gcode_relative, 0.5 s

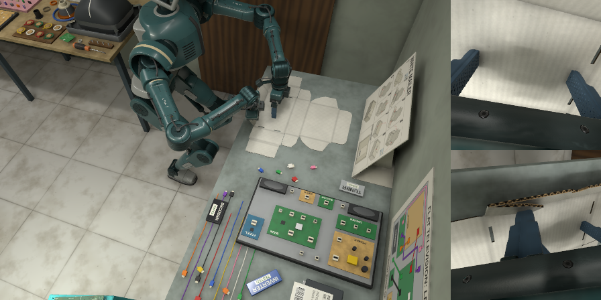R 427 -120 766, 1 43 -90, -19 89 42, 0. L 499 -28 735, 0 0 -100, 3 100 0, 110. Base. Camera 705 -1056 1876, -25 52 -81, 94 33 -7

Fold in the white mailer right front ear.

T1 G91 G1 X39.5 Y-26.2 Z18.3 A-3.2 B1.2 C-3.6 S0.0
T2 G91 G1 X0.0 Y0.0 Z0.0 A0.0 B0.0 C0.0 S110.0
